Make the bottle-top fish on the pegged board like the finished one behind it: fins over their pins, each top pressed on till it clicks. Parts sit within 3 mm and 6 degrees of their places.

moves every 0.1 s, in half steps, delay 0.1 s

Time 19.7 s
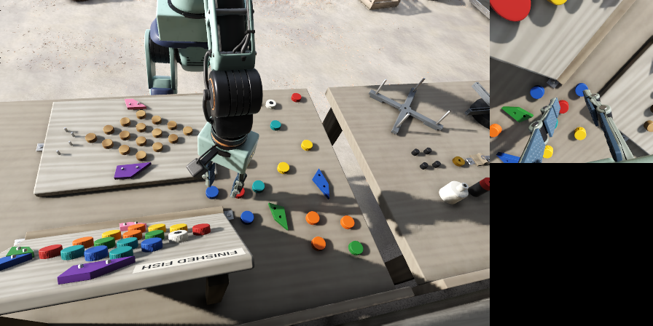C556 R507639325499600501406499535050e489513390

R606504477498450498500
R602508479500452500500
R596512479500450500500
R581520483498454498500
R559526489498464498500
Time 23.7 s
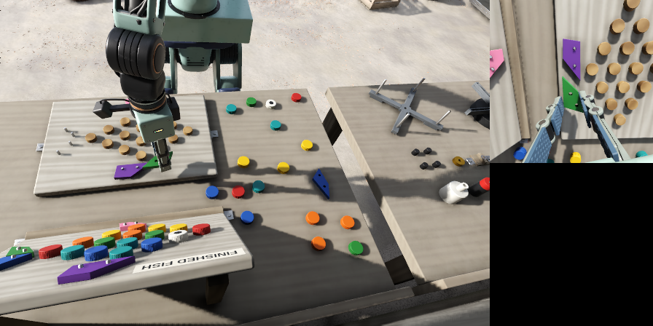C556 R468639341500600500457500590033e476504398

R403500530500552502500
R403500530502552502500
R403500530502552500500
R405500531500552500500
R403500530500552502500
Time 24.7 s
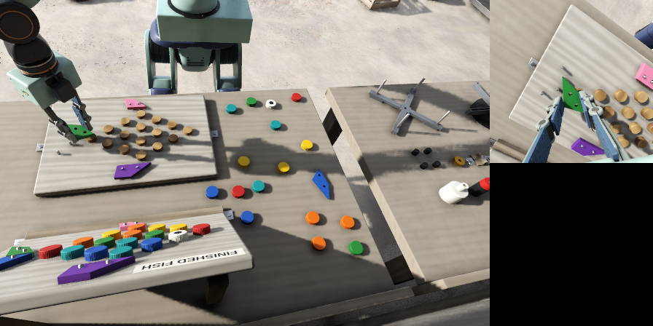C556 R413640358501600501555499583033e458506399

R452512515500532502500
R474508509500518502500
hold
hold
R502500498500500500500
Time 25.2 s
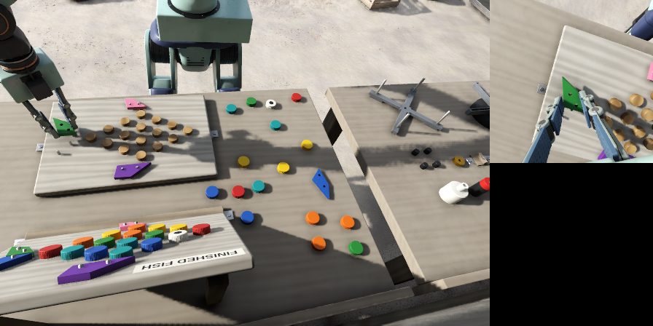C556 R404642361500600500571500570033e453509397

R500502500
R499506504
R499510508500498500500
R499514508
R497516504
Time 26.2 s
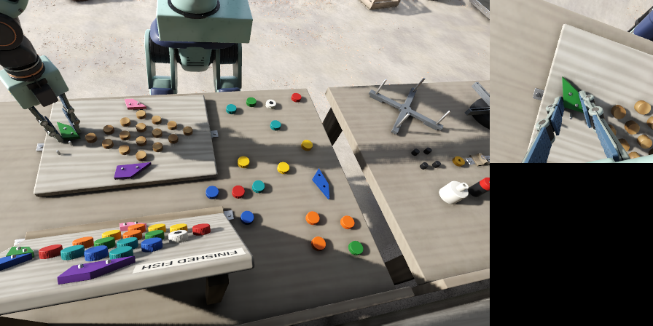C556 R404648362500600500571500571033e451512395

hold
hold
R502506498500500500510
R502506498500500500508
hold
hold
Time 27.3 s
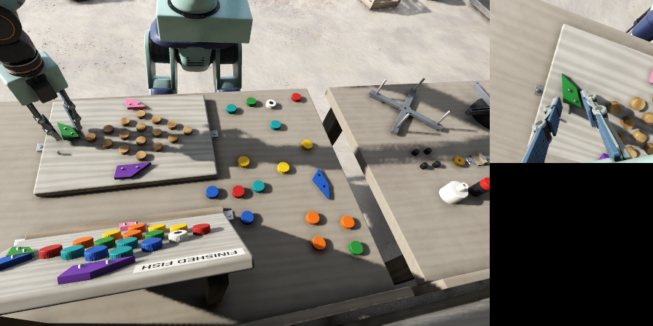C556 R406644362500600500569500573042e454509397

R594484487500452500500
R602494487502452500500
R602498487502452498500
R605498485500450498500
R602500487500452500500
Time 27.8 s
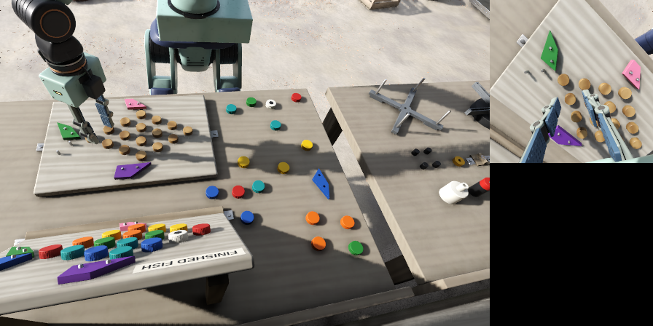C556 R431639358500600500531500595047e465501402

R603500485500454500500
R603500485500452498500
R602500487500452498500
R602500487500454498500e526496505
R605500485500452498500
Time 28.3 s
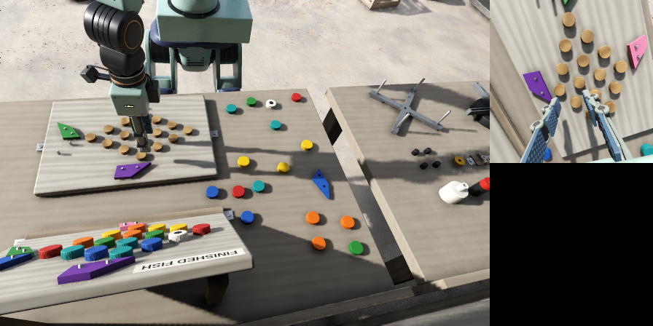C556 R459639355500600500486500599047e476499405

R599500484500452498500
R603500485500452500500
R604500487500452500500
R602500487500454498500
R603500485498452498500
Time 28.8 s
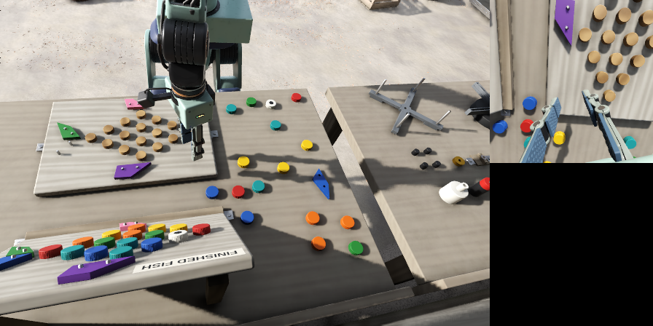C556 R487639351499600500444499583047e485500404

R605500485498452498500
R602500487500454498500
R600500486500454498500
R603502485500452500500
R603500485498452500500
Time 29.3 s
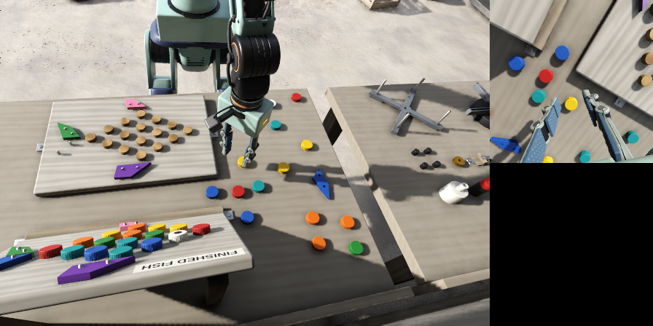C556 R512639347500600500416500554047e495504401

R600500486500452498500
R602500487500452498500
R605500485498452498500
R603502485498452498500
R603504485500452498500
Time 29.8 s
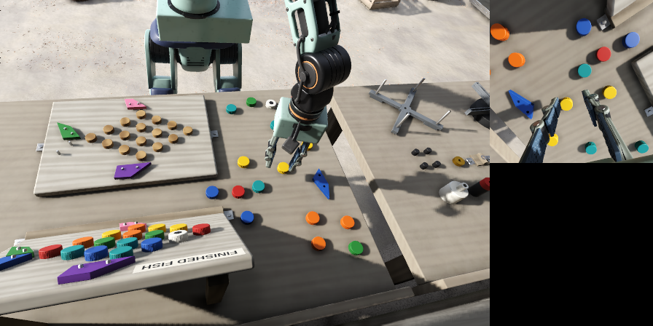C556 R543639343500600500400500506047e505511397

R598510486500454498500
R592516487498452498500
R575522490498456500500
R554526492498466500500
R532522494498478498500
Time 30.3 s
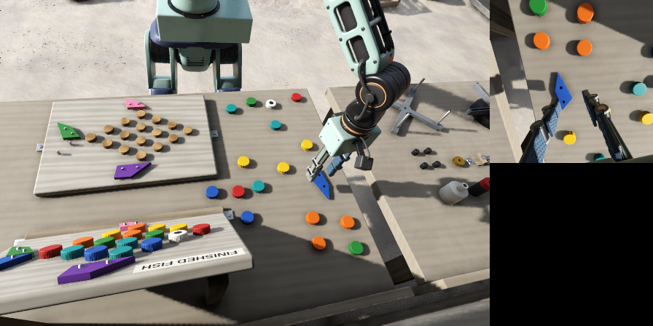C556 R569642340499600501407500462047e517525391

R515510499
R502502500500498498500
hold
hold
R502518500
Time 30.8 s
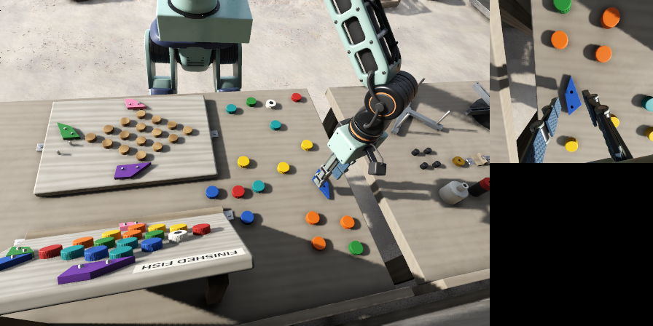C556 R573645339500600500412500453047e518529390

R504534501
R502538500
R500528500
R500516500
hold
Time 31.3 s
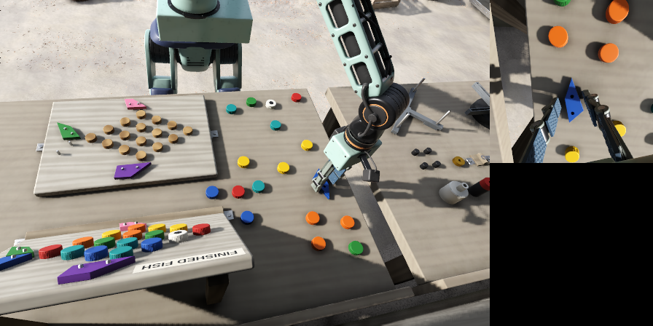C556 R573652339500600501412500453047e520533388

R500500500
R500498500500500500460
R500500500500500500460
R500500500500500500460
R500500500500500500460
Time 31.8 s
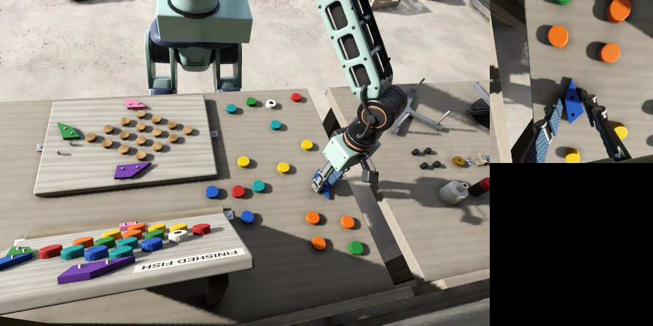C556 R573653339500600500412500453034e520533388

hold
hold
R500496500
R498480500
R494462501
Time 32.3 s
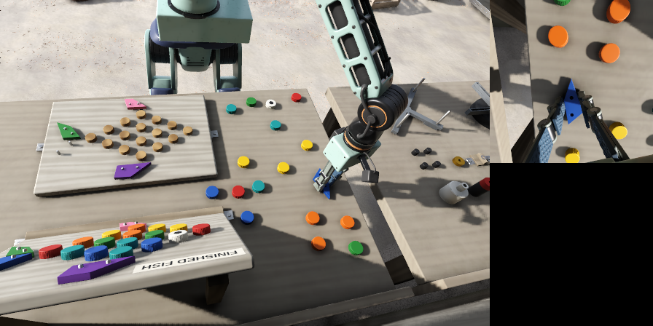C556 R573652339500600500412500453029e520533388

R475448501500506500500
R453444503500512500500
R426456504500514500500
R405474506502514502500
R397488507502514502500e440456507
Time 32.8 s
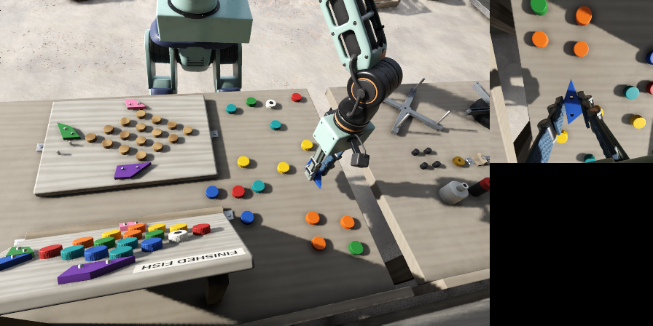C556 R564641340501600499409500459029e513521392

R397496507502512500500e442462507
R397500507500512500500e447466510
R397500507500514502500
R395500507502514502500
R397500507502514500500
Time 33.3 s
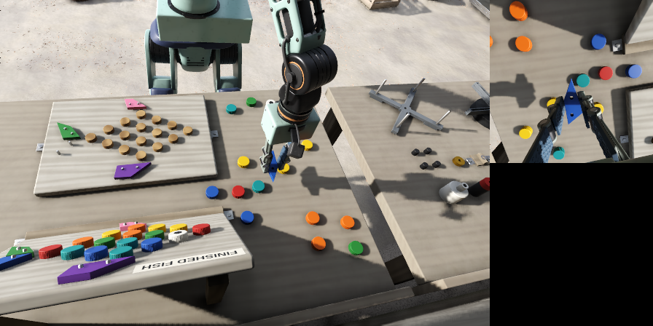C556 R532639342500600500404500473029e497510395

R397500507500514500500
R397500507500514500500
R397500507502512502500
R397500507502512502500
R397500507500514500500
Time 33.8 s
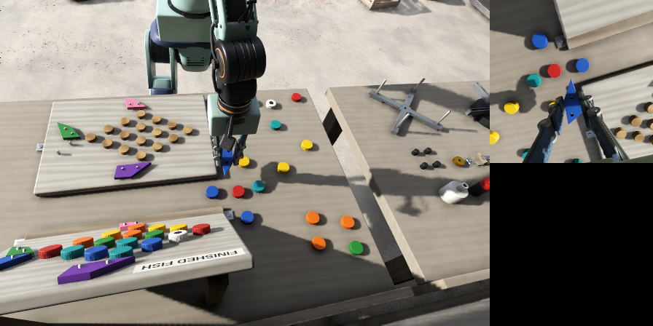C556 R504639344500600500401500485029e484504398

R397500507500514500500
R397500507500514502500
R399500507500512502500
R399500507500512500500
R397500507502514500500
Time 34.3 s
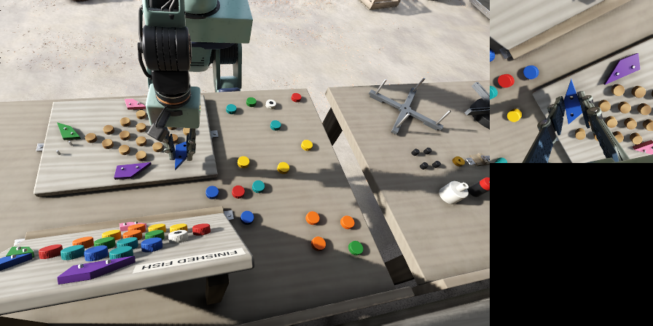C556 R478639345500600500400500496029e472502401

R397500505502514502500
R399500505500514502500
R397500507500514502500
R395500507500512500500
R395500507500512500500
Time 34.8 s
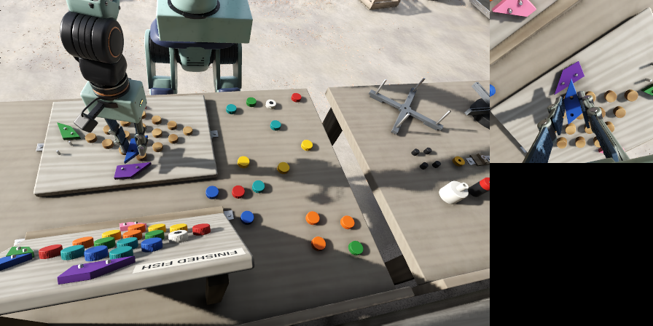C556 R447639347500600500401500511029e459502403

R399500507500514500500
R399500507500514502500
R399504507500514502500e448516506
R405506506500514502500e448520504
R409508505498512502500e455522500
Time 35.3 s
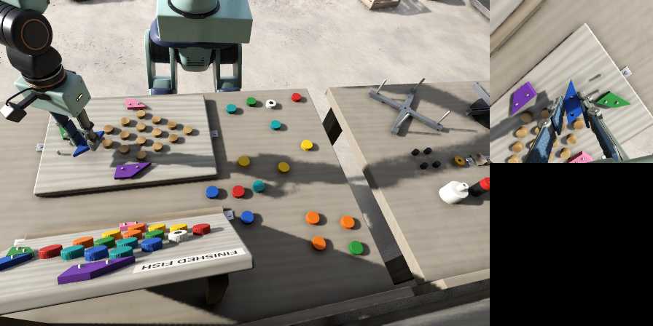C556 R419640349500600501403500523029e446506404

R428512505498510500500e466522496
R448514504500508500500e474520495
R473510501500506502500
R492504499500502502500
hold
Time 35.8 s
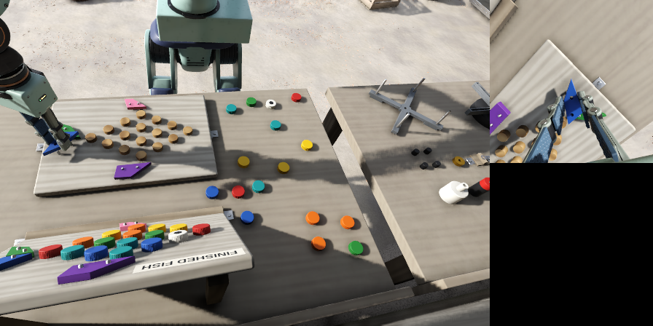C556 R405642350500600500405500530029e437511404

hold
R499502496500498500500
R499506494
R499508494500498500500
R499508494
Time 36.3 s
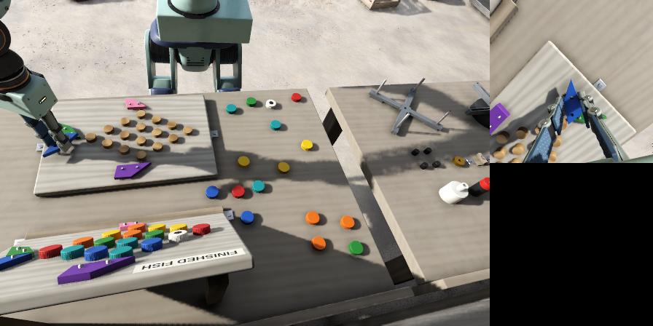C556 R405643349500600500404500530029e437512403

R499510496
R499512496
R498514500
R500516500
R500516500
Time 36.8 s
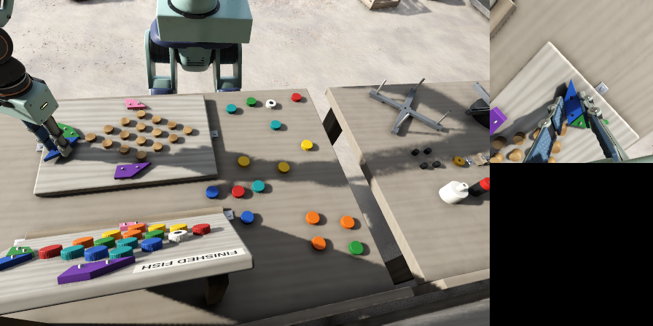C556 R404646348500600500404500529029e436514402

R500514500
hold
hold
R502506500500500500510
R502506500500500500508
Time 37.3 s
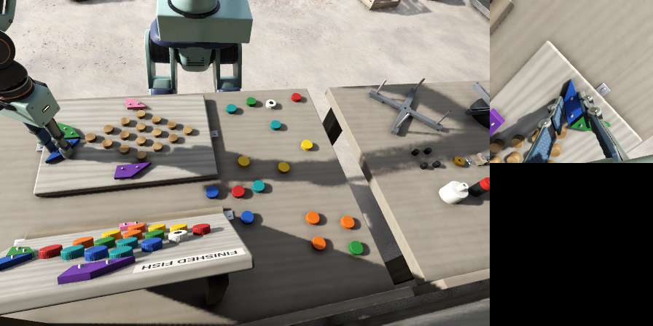C556 R404648348500600500404500529029e435515401

hold
hold
R500494500
R502474500
R519460497500502500511
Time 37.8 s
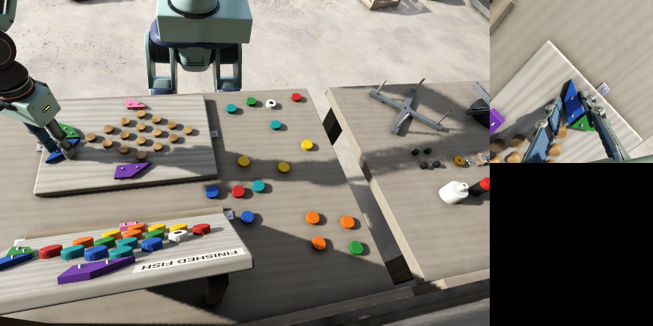C556 R405647348500600500404500529037e435515401

R548460493500504500500
R576470486500506500500
R593482483500508500500
R599492482502508500500
R599498482502506498500
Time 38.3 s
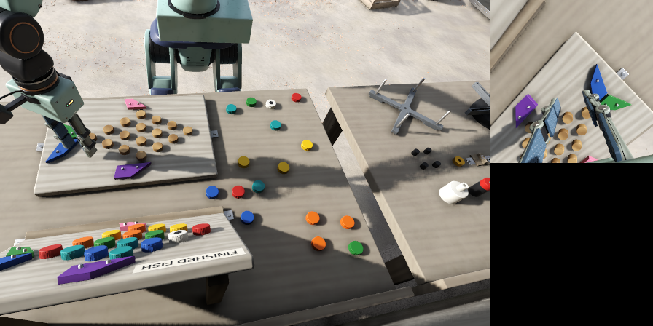C556 R422639345500600500406500534048e446507403

R601500483500506498500
R601502485500506500500
R601500483500508500500
R601500483500508498500
R603500481500506498500
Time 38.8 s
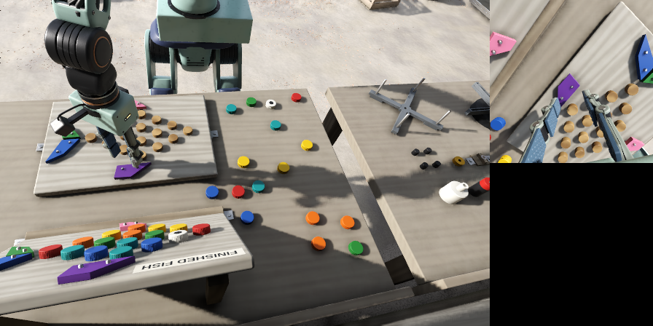C556 R450639341500600500408500540048e460505399

R603500481500506500500
R599500482500508500500
R599500482500508500500
R601500483500506498500
R603500483500506498500
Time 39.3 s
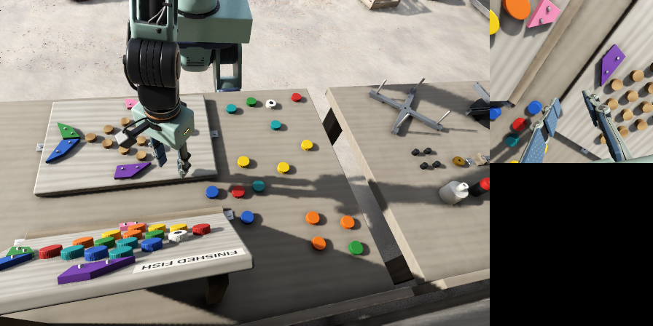C556 R478639336499600500411499546048e475506396

R599502482500506500500
R599504482500506500500
R599508482498508498500
R590514485498508498500
R574518488500506500500
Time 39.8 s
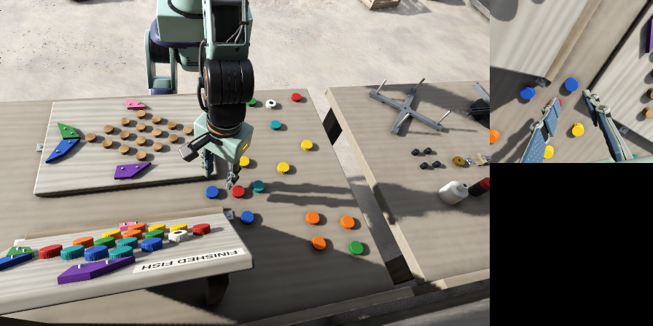C556 R505641331500600500415500552048e489510393

R555522490500504500500
R534520492
R513510496498502498500
R502502500
R498498502500500500500
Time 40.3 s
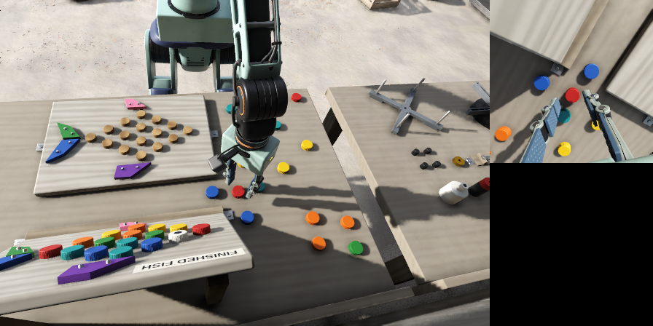C556 R516645329500600500416500555048e497515390

R500500500
hold
R498510500
R496526501
R498538502
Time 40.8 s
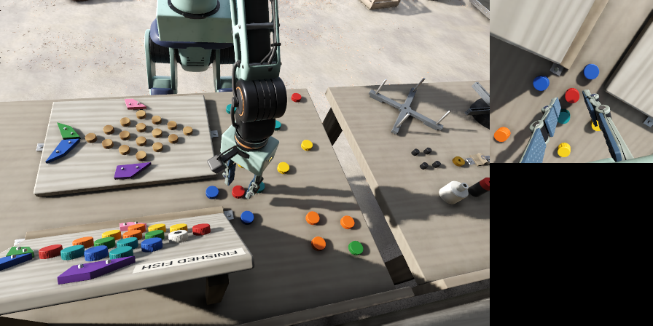C556 R515646329500600500416500555048e497515390

R500536502
R500522500
R500508500
hold
hold
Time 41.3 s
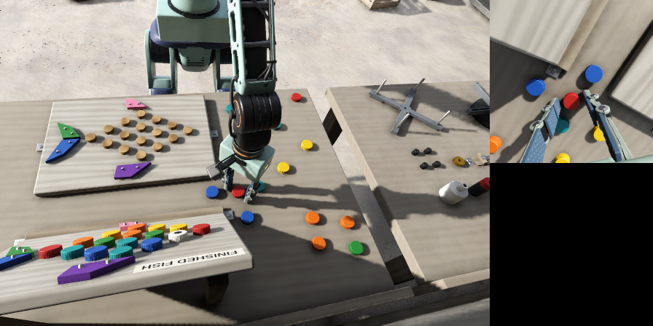C556 R515653329500600500416500554048e498519387

R500500500500500500460
R500500500500500500460
R500500500500500500460
R500500500500500500466
hold
hold
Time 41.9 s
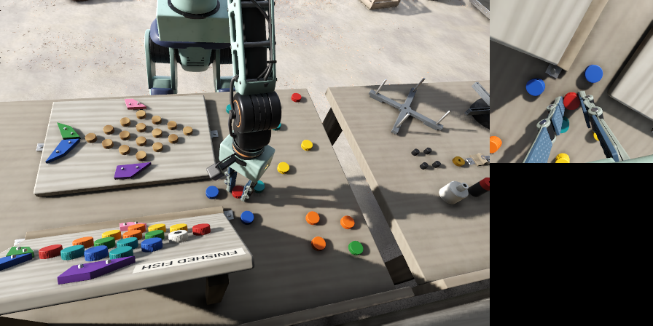C556 R515653329500600500416500554031e498519387

R500490500
R498470500
R485452505
R463446513
R439454521e454456528
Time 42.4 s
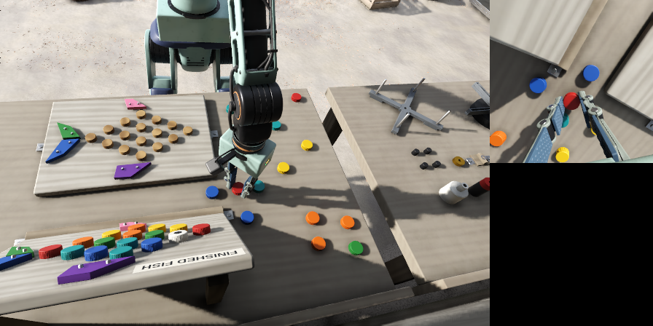C556 R514647330500600500416500554030e496515390

R417468527
R405484529
R402494532
R404500533
R402500532
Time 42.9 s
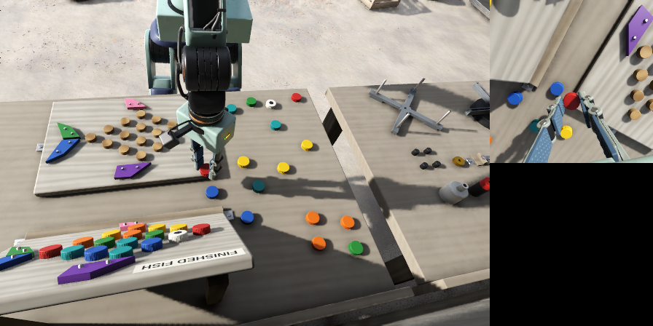C556 R492639337500600500416500554030e483505397

R402500532
R402500534
R404500533
R402500532
R400500532
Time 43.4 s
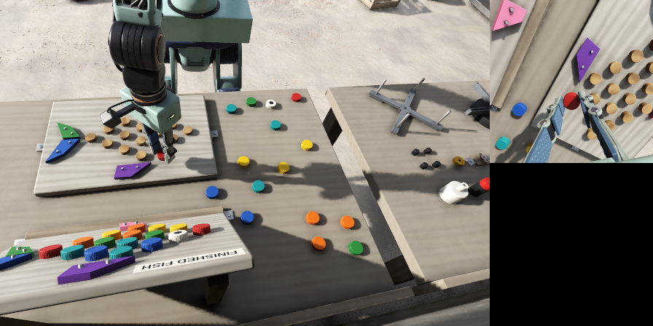C556 R468639345500600500416500555030e470502401

R402500532
R402502532
R402502532500500500500
R405504531
R411506530
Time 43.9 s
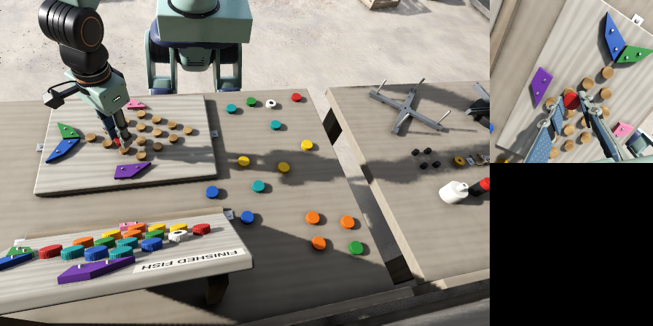C556 R438640355501600500416500554030e457501406

R426510525
R441514519
R461512513
R483506505
hold
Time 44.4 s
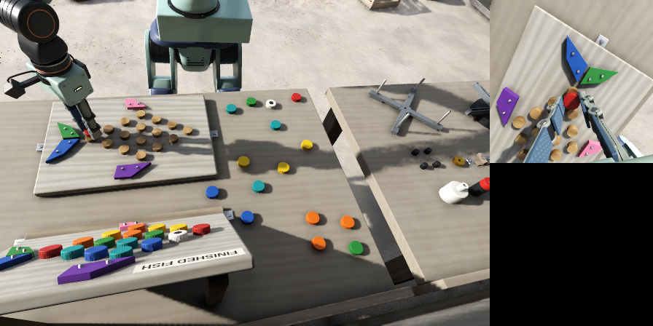C556 R420642361501600500416500555030e447503407

hold
R500508498
R499514494
R498518491
R497518493
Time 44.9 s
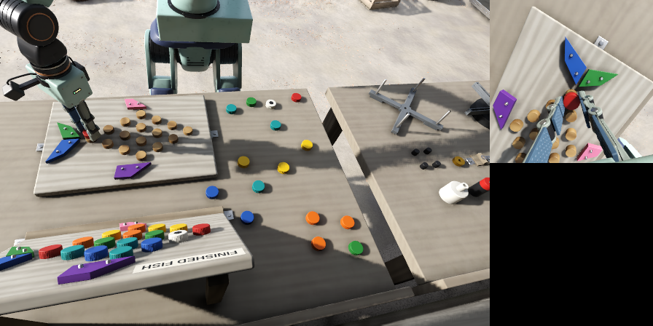C556 R419644360500600500416500555030e446504406

R498526498
R502534500
R502524500
R502522500500500500500
hold
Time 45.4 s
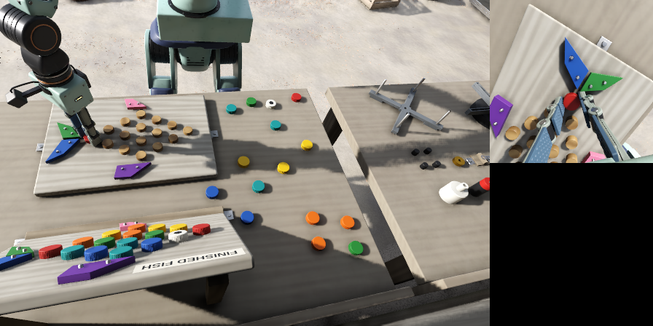C556 R418648360500600500416500555031e445507403

hold
R504508501
R504498501
R504496501
hold
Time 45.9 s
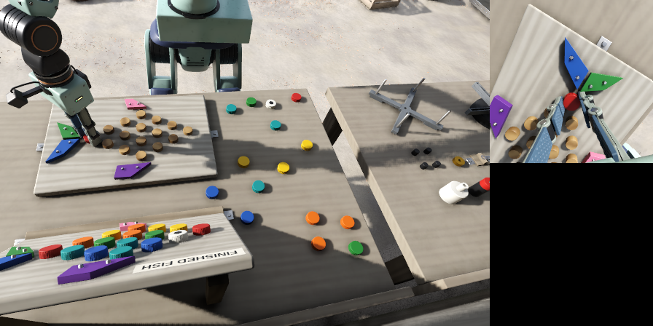C556 R418648360500600500416500555030e445507404

hold
R502496500500500498510
R502496500500500498505
R502496500
hold
R502490500
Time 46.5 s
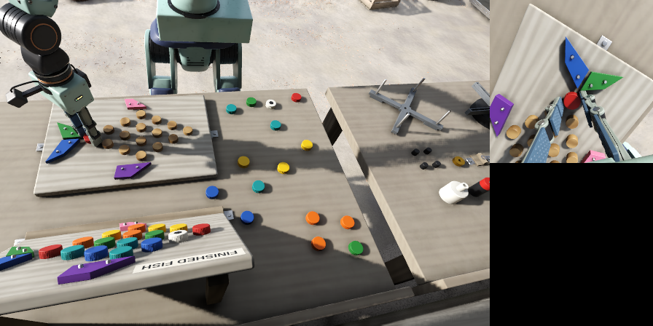C556 R419647360500600500416500555035e445506404

R504472503
R520464510500498500513
R545466521502494500500
R571478532502492498500
R584488538502494498500
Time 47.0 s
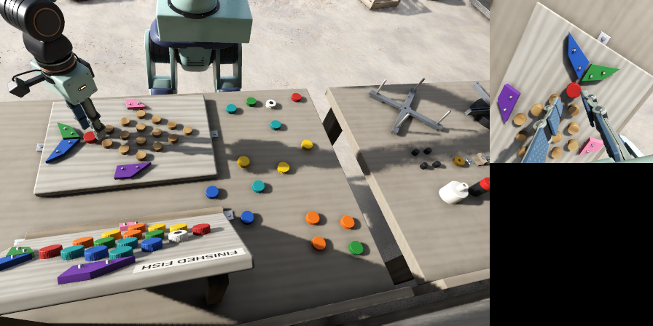C556 R424641362500600501415500553045e450501408

R590496541505494497500
R590498540505492497500
R592500540505492497500
R592500542504494499500
R592500542504494499500
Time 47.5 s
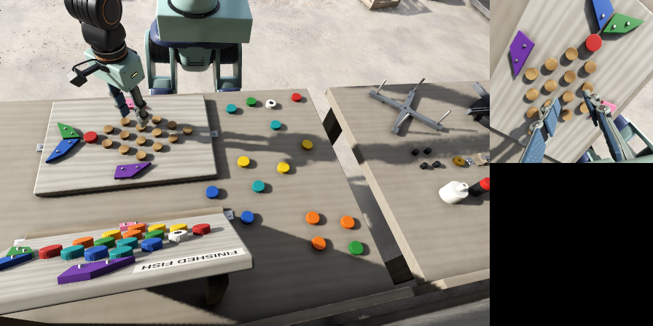C556 R448639373502600503412500547048e461494414

R592500542503492496500
R592500542503492496500
R590500540505494497500
R592500540505492497500
R590500540505492497500
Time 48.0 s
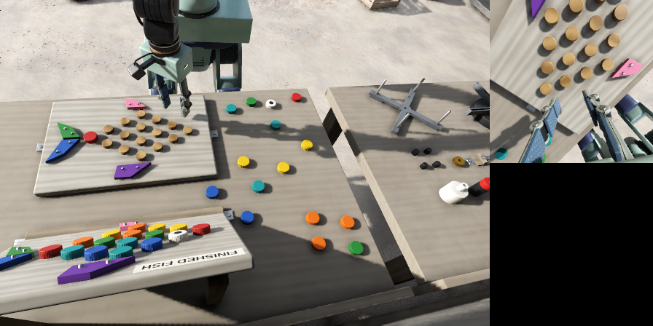C556 R473639384502600506409500542048e472491419

R592502542504494499500
R592504542502494498500
R586508539503492496500
R580512538505492497500
R570518530505494497500
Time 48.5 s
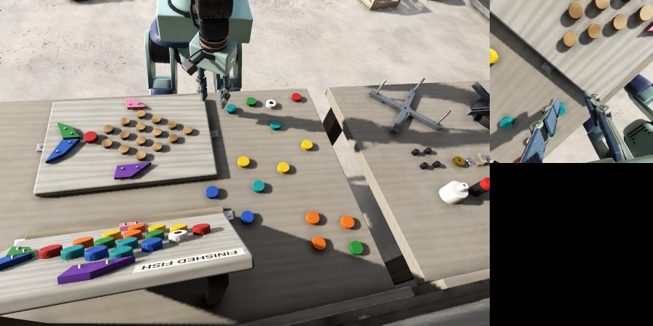C556 R497640395503600509406499535048e483490421

R553522522503496496500
R530518514
R513510507500498498500
hold
hold
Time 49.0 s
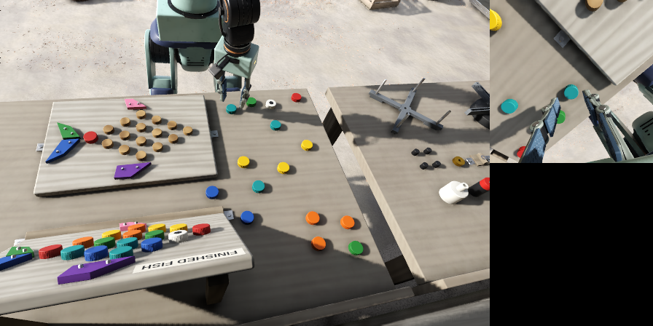C556 R509645401504599511405500532048e489492417

hold
R498518500
R496536499
R498538500
R500528500
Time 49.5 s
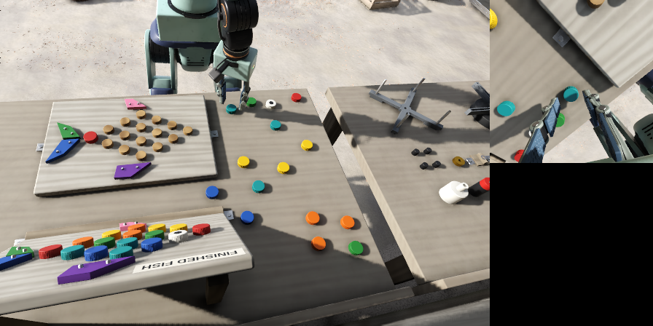C556 R509647401504599511405500531048e490495413

R500514500
hold
hold
R500500500500500500460
R500500500500500500460
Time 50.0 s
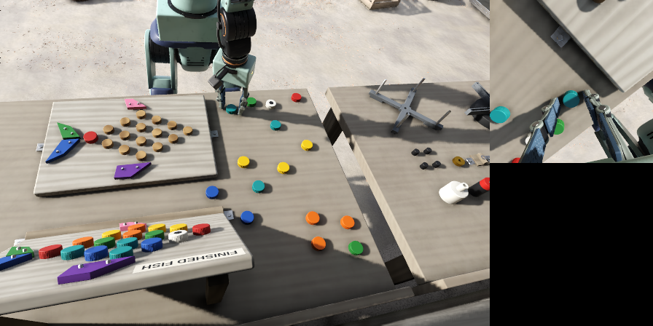C556 R509652401504599511405500531048e492498409

R500500500500500500460
R500500500500500500463
hold
hold
R500498500
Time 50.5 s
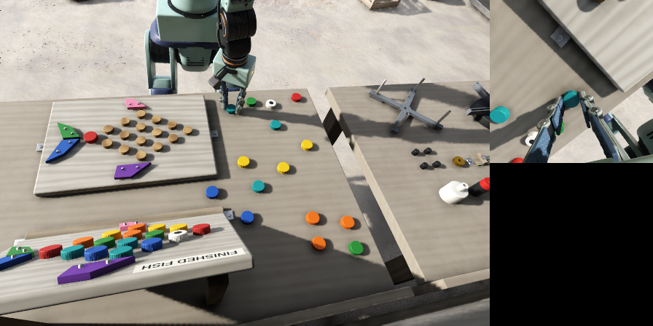C556 R509652401504599512405500531030e492498409

R498480500
R494460497e474474538
R476448487
R454450475
R432462463
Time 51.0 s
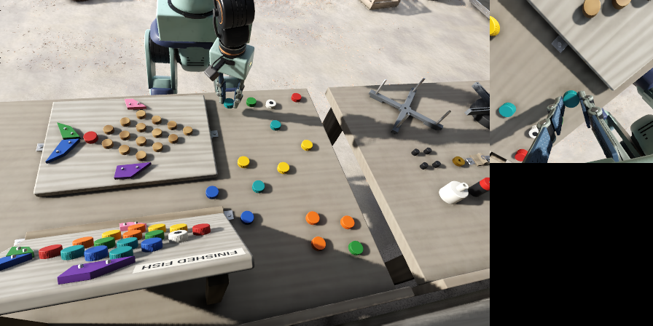C556 R505643399504599511405500531030e487493416

R419478456
R412492451
R408498448
R408500448
R408500448
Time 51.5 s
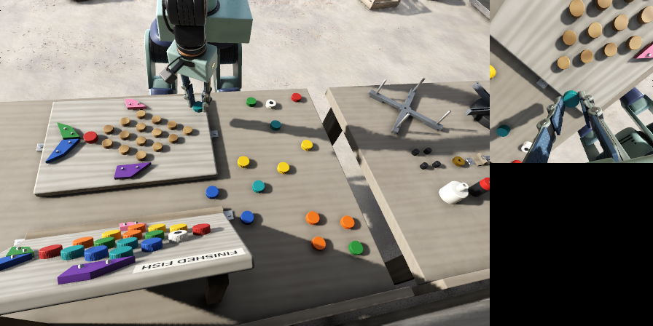C556 R482639386505599512405501531030e475491418

R408502450
R410502450
R408502450
R408500450
R410500448
